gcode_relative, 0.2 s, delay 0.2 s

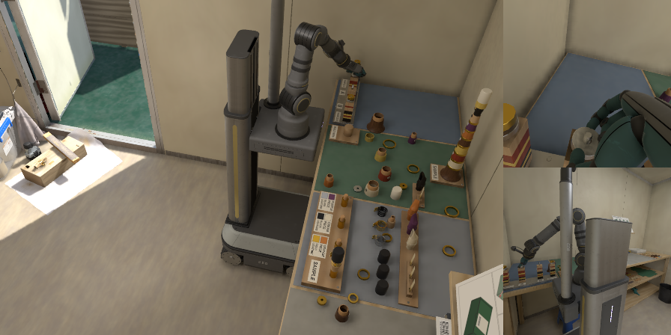R 281 370 118, 8 51 -86, 96 -26 -6, 16, tips 15 19 91, 14 57 91, 5 37 56. Base. Camera 268 -1530 1318, -18 69 -70, 97 25 1

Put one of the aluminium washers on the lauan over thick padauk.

G91 G1 X0.0 Y-0.1 Z-0.4 A-0.6 B-0.4 C0.0 S18.4
M100 (thumb) 0.7 -2.2 -0.1
M100 (index) -1.0 2.7 0.1
